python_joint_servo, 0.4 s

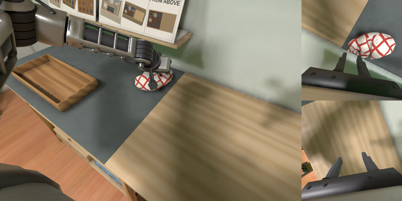R joints 107 67 -98 119 -81 73 -18, 419 -218 1012, 22 26 -94, 93 -36 12, 60. L joints 99 41 -121 93 -130 40 -93, 613 201 906, 68 -8 -73, -6 98 -17, 32. Torso joints 397. Base. Head 24 46. Camera 114 33 1271, 63 28 -72, 41 -91 0
right.servo_j([1.864, 1.162, -1.708, 2.076, -1.418, 1.281, -0.309])
right.gripper.move(0.060)
left.servo_j([1.734, 0.709, -2.117, 1.628, -2.277, 0.693, -1.622])
left.gripper.move(0.032)
torso.move(0.397)
base.move(0.000, 0.000, 0.000)
head.move(0.418, 0.803)

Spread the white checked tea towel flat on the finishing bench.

left.servo_j([1.723, 0.631, -2.167, 1.492, -2.255, 0.590, -1.820])
head.move(0.415, 0.804)
